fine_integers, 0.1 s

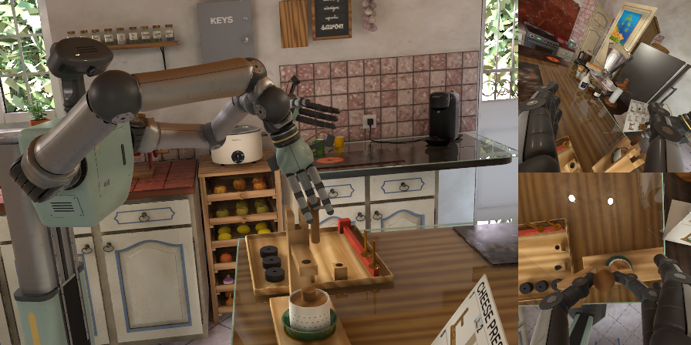R 691 -195 308, 33 7 -94, 20 -98 -1, 23, tips 0 -22 144, 23 78 145, 0 19 146, -23 81 144. L 694 149 456, 85 -52 -7, -44 -78 44, 126, tips 0 76 145, 23 -74 147, 0 -74 147, -23 -74 147. Base. Camera 774 -1299 675, -17 95 -26, 98 16 -7
69056,-19520,30803,-30401,-3008,-5273,2298,0,-2174,14439,2303,7786,14481,0,1894,14612,-2303,8058,14435,69370,14863,45588,19106,-817,15694,12610,0,7574,14486,2303,-7408,14653,0,-7408,14653,-2303,-7408,14653,0,0,0

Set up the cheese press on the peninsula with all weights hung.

67298,-22420,30228,-30410,-2723,-5171,807,0,97,13454,2303,7794,14474,0,-1642,12714,-2303,8021,14453,69345,14739,45616,19121,-817,15699,12610,0,7576,14485,2303,-7410,14652,0,-7410,14652,-2303,-7410,14652,-2,5,1
